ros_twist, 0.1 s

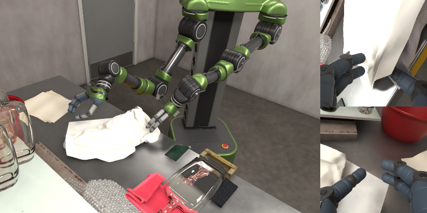R 538 -789 835, 37 -77 -52, -79 -55 26, 23, tips 0 -20 145, 12 20 146, -12 20 146. L 585 -477 789, 43 -71 -55, -70 13 -71, 26, tips 0 22 145, 12 -21 146, -12 -21 147. Camera 1350 -570 1403, -83 13 -55, 11 99 7

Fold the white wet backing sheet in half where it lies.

right_twist: {linear: {x: -0.025, y: 0.001, z: -0.099}, angular: {x: -0.15, y: -0.10, z: 0.48}}
right_gripper: {position: 0.023}
right_thumb: {thumb_x: 0.000, thumb_y: 0.000, thumb_z: 0.000}
right_index: {index_x: 0.000, index_y: 0.000, index_z: 0.000}
right_middle: {middle_x: 0.000, middle_y: 0.000, middle_z: 0.000}
left_twist: {linear: {x: 0.000, y: 0.000, z: 0.000}, angular: {x: 0.00, y: 0.00, z: 0.00}}
left_gripper: {position: 0.037}
left_thumb: {thumb_x: 0.000, thumb_y: 0.000, thumb_z: 0.000}
left_index: {index_x: 0.000, index_y: 0.000, index_z: 0.000}
left_middle: {middle_x: 0.000, middle_y: 0.000, middle_z: 0.000}
